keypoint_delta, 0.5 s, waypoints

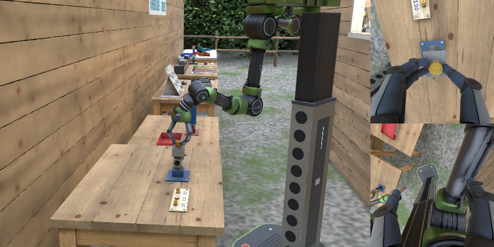R 553 -37 2306, -4 100 1, 86 3 51, 126, tips 0 -75 146, 12 74 147, -12 74 147. L -18 527 1615, -5 98 -18, -97 0 25, 25, tips 0 26 147, 12 -15 146, -12 -16 146. Base. Camera 1544, 0 27 96, 100 -1 0

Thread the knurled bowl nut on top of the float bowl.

R502500500500500500500500500 L535501511482500505520500495t500505498i500485501m500485501 B500500500
